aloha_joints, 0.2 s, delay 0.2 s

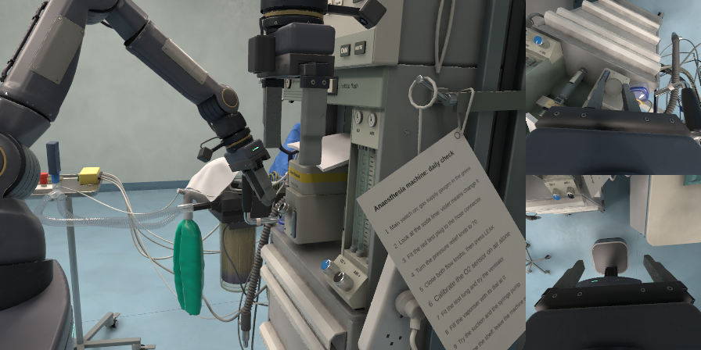R joints -27 23 4 82 -19 86 34, 439 -76 300, 0 0 -100, 0 -100 0, 110. L joints 0 25 -22 99 18 30 160, 543 331 131, 45 -15 -88, -21 94 -27, 31. Torso joints 532. Camera 283 -490 360, 29 93 -21, 96 -29 2
[0.006, 0.428, -0.391, 1.725, 0.306, 0.529, 2.785, 0.29, -0.470, 0.406, 0.075, 1.423, -0.328, 1.504, 0.595, 1.00, 0.532]

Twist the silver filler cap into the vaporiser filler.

[0.013, 0.444, -0.384, 1.710, 0.315, 0.529, 2.779, 0.00, -0.470, 0.406, 0.075, 1.423, -0.328, 1.505, 0.595, 1.00, 0.532]
